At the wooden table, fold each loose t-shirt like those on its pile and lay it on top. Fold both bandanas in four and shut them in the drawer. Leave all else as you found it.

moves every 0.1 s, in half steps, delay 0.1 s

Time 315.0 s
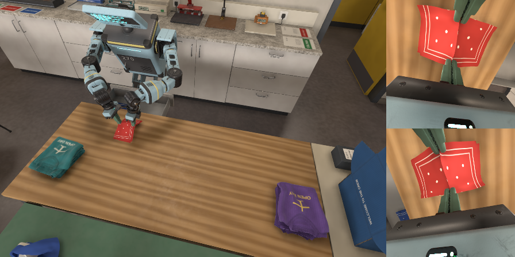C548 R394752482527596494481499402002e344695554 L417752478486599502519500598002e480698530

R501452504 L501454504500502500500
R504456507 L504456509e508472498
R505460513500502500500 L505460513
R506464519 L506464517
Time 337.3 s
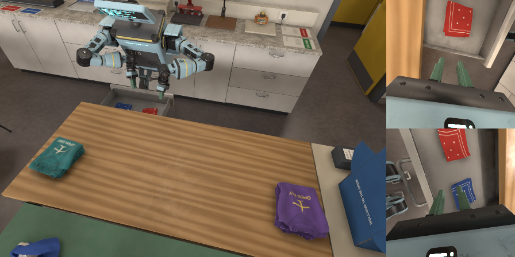C548 R398767594511587452481454413029e327698585 L458749547486599503521500598030e535695579

B447513500
B454511499
B464509499
B477506500
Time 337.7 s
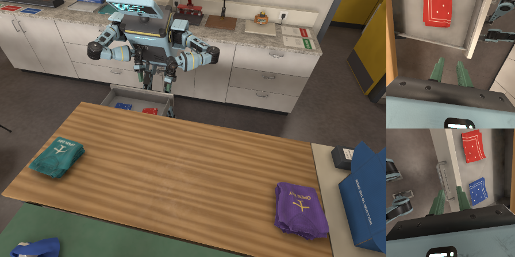C548 R408767614511587452481454413029e336698604 L467749567486599502521500598030e544695598

B491503500
hold
hold
hold
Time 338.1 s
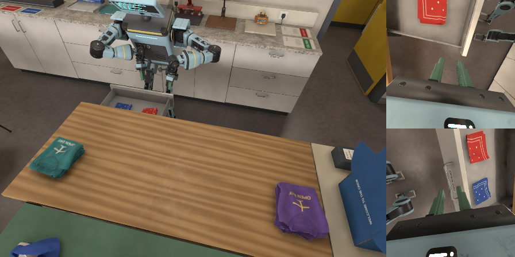C548 R408767615511587452481455413029e338698606 L468749568486599503521500598030e545695600

hold
hold
hold
hold
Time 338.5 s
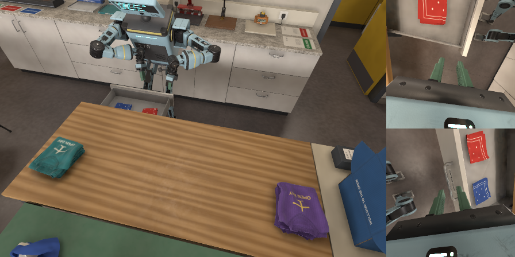C548 R409767615511587452481454413029e338698606 L468749568486599503521500598030e545695600

R500506500496500501500
R500514498494500501500
R499520496493500504500
R497522497489502504500
